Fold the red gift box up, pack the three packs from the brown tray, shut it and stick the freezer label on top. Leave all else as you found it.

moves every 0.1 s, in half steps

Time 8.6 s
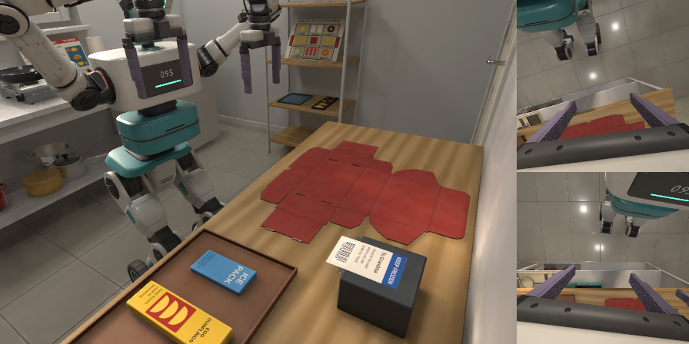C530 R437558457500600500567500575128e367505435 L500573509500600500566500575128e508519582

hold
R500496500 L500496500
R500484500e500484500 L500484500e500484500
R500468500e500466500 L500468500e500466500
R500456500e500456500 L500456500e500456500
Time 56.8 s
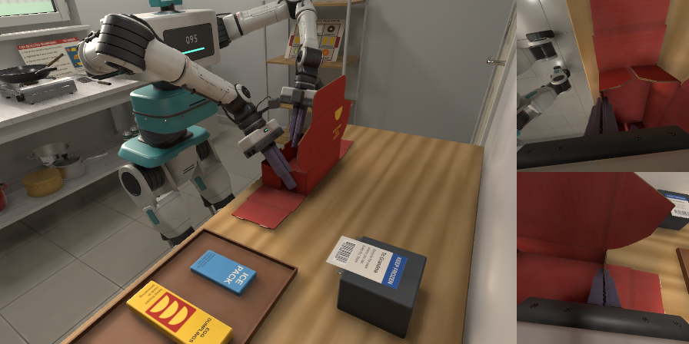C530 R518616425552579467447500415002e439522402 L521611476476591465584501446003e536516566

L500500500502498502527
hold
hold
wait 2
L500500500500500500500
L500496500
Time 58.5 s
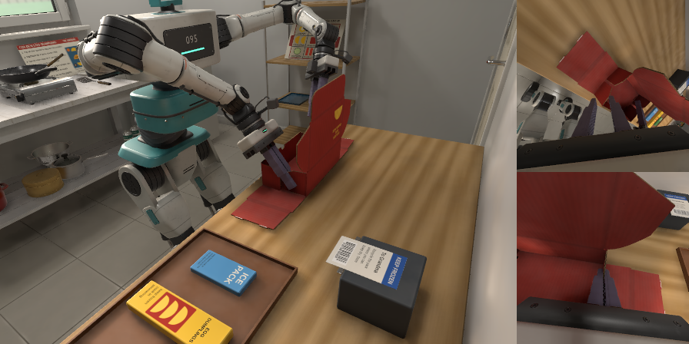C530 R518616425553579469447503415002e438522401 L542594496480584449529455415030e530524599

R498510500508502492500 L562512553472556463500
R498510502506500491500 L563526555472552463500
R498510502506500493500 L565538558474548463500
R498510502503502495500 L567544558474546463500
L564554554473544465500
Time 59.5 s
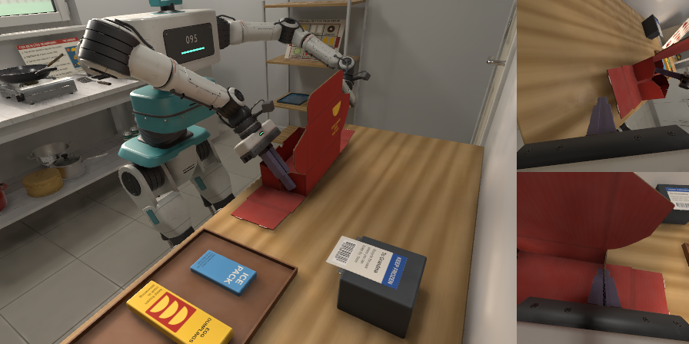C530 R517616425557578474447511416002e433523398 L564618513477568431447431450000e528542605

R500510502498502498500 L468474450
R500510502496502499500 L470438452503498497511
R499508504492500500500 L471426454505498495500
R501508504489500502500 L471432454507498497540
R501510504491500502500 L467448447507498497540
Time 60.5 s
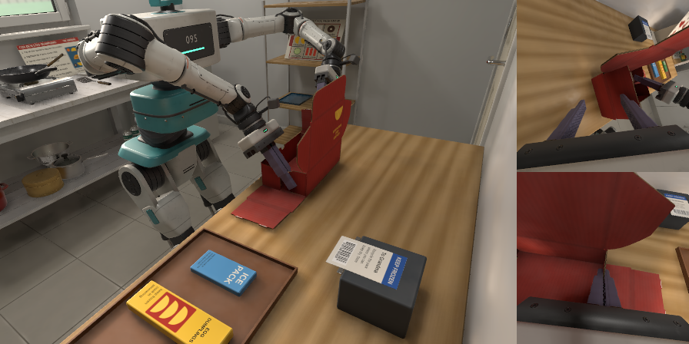C530 R518616425552579467446500416002e439522402 L547600487481573434445436446083e531533598

L480516469498502502500e509498477
L480516469498502500489
L480514469
L480510469502500498479
L480510469507498497500
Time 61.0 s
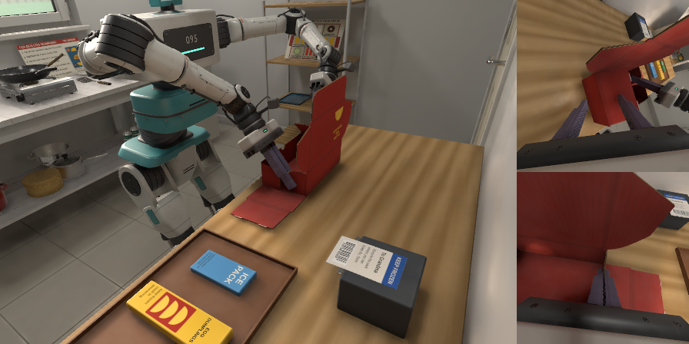C530 R518616425552579467446500416002e439522402 L542602478480572433445436447062e534532592

L485516474512496492497
L486516478520494486500
L491514488529492482500
L495516493534490479500
L499518496536488477500e498444420
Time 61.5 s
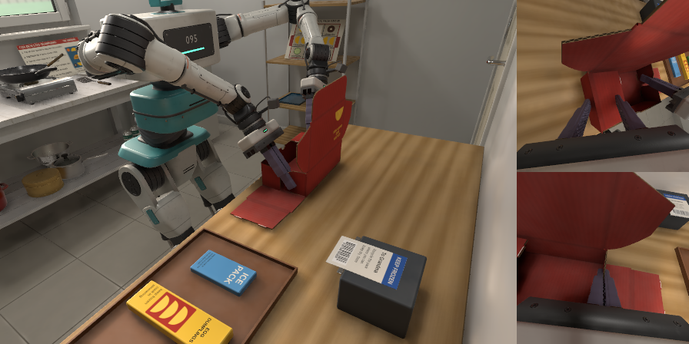C530 R518616425552579467446500416002e439522402 L539606474494586449442455432059e536519577

L502520498534488477500e496464419
L502522498534488479493e495480421
L504522501534488479500e491482416
L503520503532490478471
L508516510524492483500
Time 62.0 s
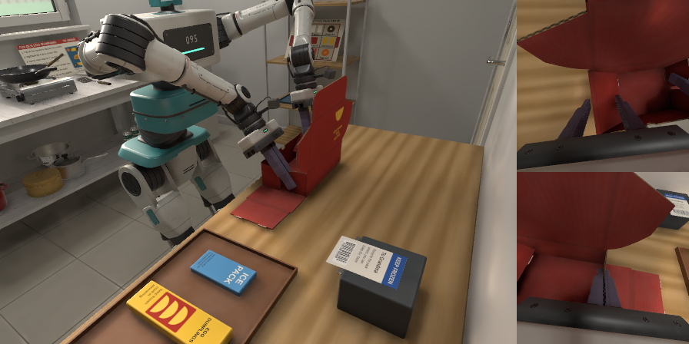C530 R518616425552579467446500416002e439522402 L539611474517596478444491417058e534512555

L512514517517496489500
L506520510507498495500
L503530505e507524495
L502530502e510532500
L502526502500500502488e509528504
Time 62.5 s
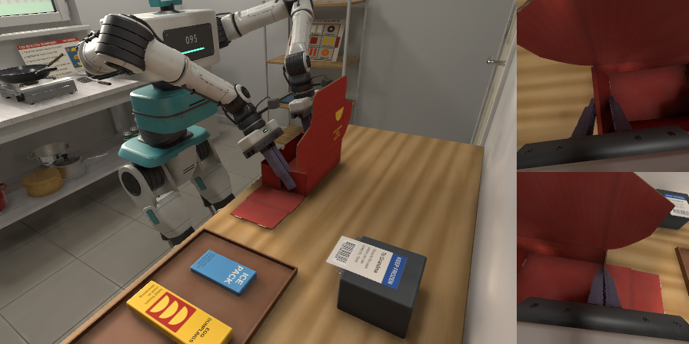C530 R518616425552579467446500416002e439522402 L541617476522596486446500416030e534515551

L503516505e506518508
L508508510502500500470
hold
hold
L500506500
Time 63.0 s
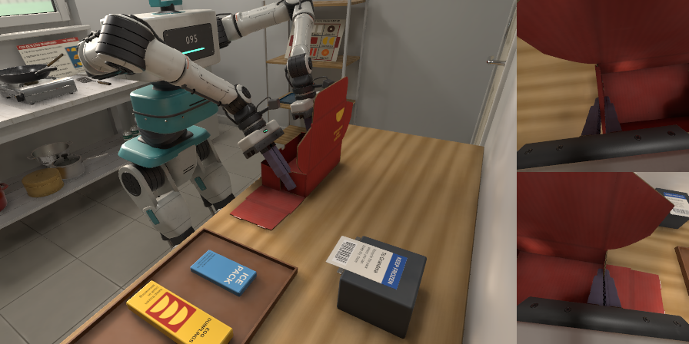C530 R517616425551579467445500416002e439522402 L542618478522597486445500416009e534516553

R501506504497498495500 L500504502500498500500
hold
hold
L502504500
hold
L502504500502496502508
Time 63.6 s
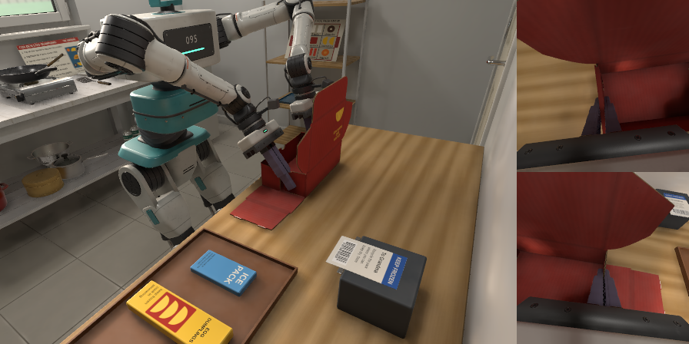C530 R517616425552579467446500416002e439522402 L542618478522596485445500417009e534516553

L502506500
L502510500
L502516500
L502524500500498500500
L502526500500498500508
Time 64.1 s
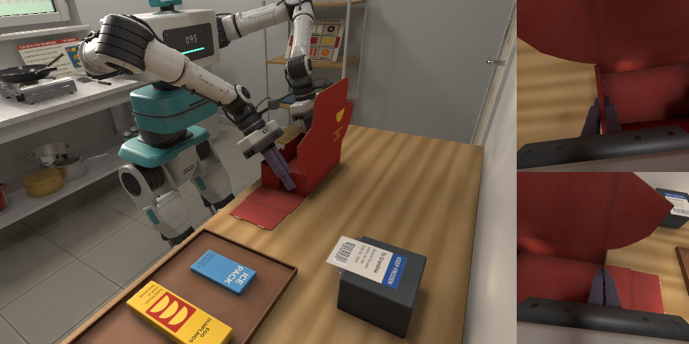C530 R517617425551579467446500416002e439522402 L542619478522596485445500416010e535517553

hold
L500510502
L500504502
hold
L500502502
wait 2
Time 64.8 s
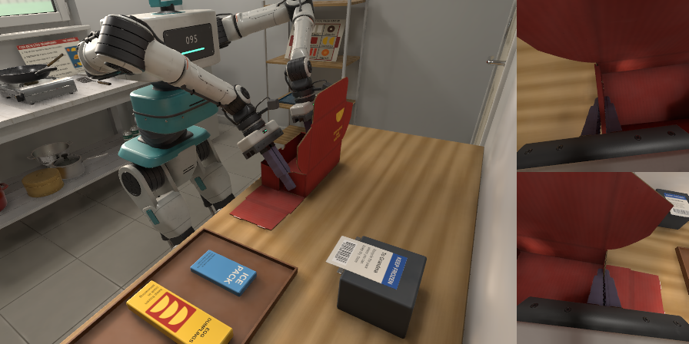C530 R517617425552579467446500416002e439522402 L542620478522596485446500416010e535518552

R503504503500500500500 L500502500502500502490
R503504503503500505500
L500500500500498500500
R500504502502500502528
hold
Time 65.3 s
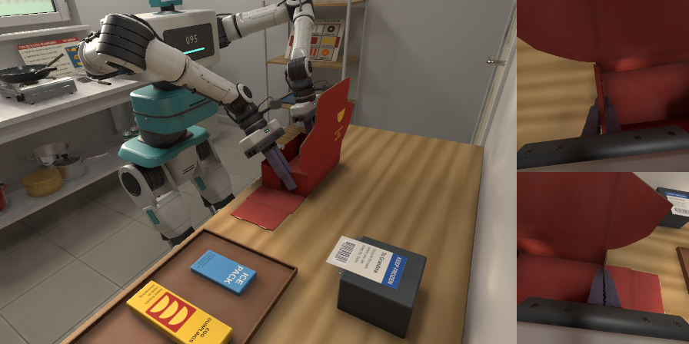C530 R518616425550580468446500416002e439521402 L542620478522597486446500416009e535518553

L502498498
R500502502
hold
L500500500
R498498502
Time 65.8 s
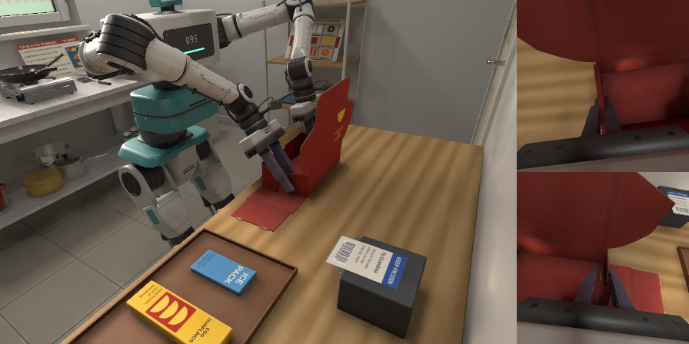C530 R518617425550581468446500416030e439521402 L542620478522597486446500416009e535518553

R490484508
R478466514e488472499
R463440520502498500500e469454493
R449424517508496502500e440446482
R447434488528490504500 L500500500498498502500
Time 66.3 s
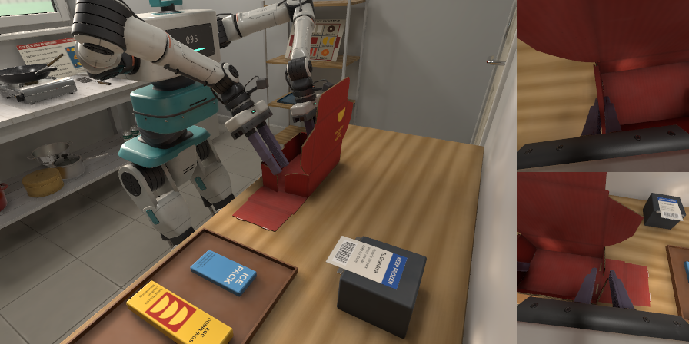C530 R509603429550582474448504414030e432513400 L542620478522597486446500416009e535518552

R456456457546484506500
R468470443552480504500 L498500498495500503500
R476476443551482501500e378550466 L500500500493502505500
R473484438547482500470e401582473 L502500502490502506500
R460500425546480498500e420588484 L500500500490500506500
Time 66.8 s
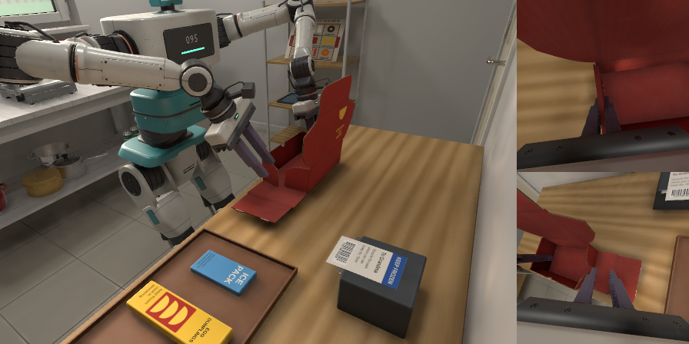C530 R500596413548585521462542418030e396522389 L542620478518596480446493416009e536518557

R450520415540484495500e438568494 L500500500493500505500
R447534416531488491500 L500500500495500503500
R450548423521492488500
R454558430517492488500 L500500500498500502500
R471566456515494489500
